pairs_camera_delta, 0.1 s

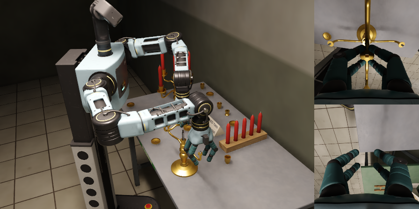R 157 191 1171, 7 86 50, 95 -21 23, 32, tips 19 -24 131, 19 24 131, -19 25 131, -19 -24 131. L 120 81 1458, 7 86 50, 49 41 -77, 5, tips 20 11 129, 19 -10 130, -19 -9 129, -19 11 130. Base. Camera 1828, -7 -87 -50

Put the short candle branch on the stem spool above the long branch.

R: position x=+0 y=-1 z=+1 grip=-1 index index_x=+0 index_y=+1 index_z=+0 middle middle_x=+0 middle_y=+0 middle_z=+0 ring ring_x=+0 ring_y=+0 ring_z=+0 | L: position x=-4 y=+10 z=+2 rotation rx=-0.2 ry=+0.6 rz=+0.5 grip=-5 thumb thumb_x=-2 thumb_y=-18 thumb_z=-9 index index_x=+0 index_y=+34 index_z=-23 middle middle_x=+0 middle_y=+31 middle_z=-22 ring ring_x=+0 ring_y=-34 ring_z=-24 | base forward=+0 left=+0 turn_left=+0.0
